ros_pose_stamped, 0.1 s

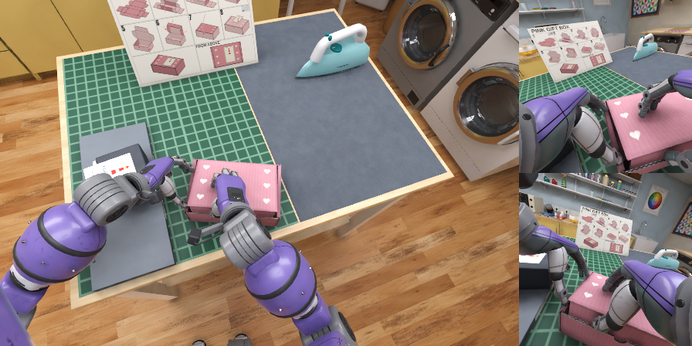R 459 -82 106, 21 32 -92, 97 -18 16, 55, tips 15 12 124, 21 77 125, 5 86 125, -13 89 121. L 503 -10 89, -8 -43 -90, -99 10 4, 79, tips 15 0 125, 24 -94 125, 6 -94 125, -10 -40 65. Base. Camera 222 -120 719, 43 -11 -90, -13 -99 6
right_pose: {position: {x: 0.4586, y: -0.0821, z: 0.1055}, orientation: {x: -0.744, y: -0.639, z: -0.187, w: 0.053}}
right_gripper: {position: 0.0549}
right_thumb: {thumb_x: 0.0146, thumb_y: 0.0118, thumb_z: 0.1244}
right_index: {index_x: 0.0211, index_y: 0.0770, index_z: 0.1246}
right_middle: {middle_x: 0.0047, middle_y: 0.0864, middle_z: 0.1254}
right_ring: {ring_x: -0.0126, ring_y: 0.0892, ring_z: 0.1212}
left_pose: {position: {x: 0.5031, y: -0.0102, z: 0.0892}, orientation: {x: 0.657, y: -0.720, z: 0.136, w: 0.177}}
left_gripper: {position: 0.0791}
left_thumb: {thumb_x: 0.0154, thumb_y: 0.0002, thumb_z: 0.1247}
left_index: {index_x: 0.0241, index_y: -0.0941, index_z: 0.1252}
left_middle: {middle_x: 0.0063, middle_y: -0.0937, middle_z: 0.1253}
left_ring: {ring_x: -0.0098, ring_y: -0.0401, ring_z: 0.0652}
base: {forward: 0.0000, left: 0.0000, turn_left: 0.000}

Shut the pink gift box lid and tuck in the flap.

right_pose: {position: {x: 0.4553, y: -0.0806, z: 0.0996}, orientation: {x: -0.755, y: -0.636, z: -0.137, w: 0.081}}
right_gripper: {position: 0.0502}
right_thumb: {thumb_x: 0.0147, thumb_y: 0.0135, thumb_z: 0.1243}
right_index: {index_x: 0.0211, index_y: 0.0780, index_z: 0.1249}
right_middle: {middle_x: 0.0036, middle_y: 0.0800, middle_z: 0.1251}
right_ring: {ring_x: -0.0129, ring_y: 0.0877, ring_z: 0.1212}
left_pose: {position: {x: 0.5056, y: 0.0000, z: 0.1039}, orientation: {x: 0.656, y: -0.721, z: 0.137, w: 0.176}}
left_gripper: {position: 0.0792}
left_thumb: {thumb_x: 0.0150, thumb_y: 0.0005, thumb_z: 0.1247}
left_index: {index_x: 0.0240, index_y: -0.0937, index_z: 0.1253}
left_middle: {middle_x: 0.0062, middle_y: -0.0932, middle_z: 0.1253}
left_ring: {ring_x: -0.0098, ring_y: -0.0401, ring_z: 0.0662}
base: {forward: 0.0000, left: 0.0001, turn_left: 0.000}
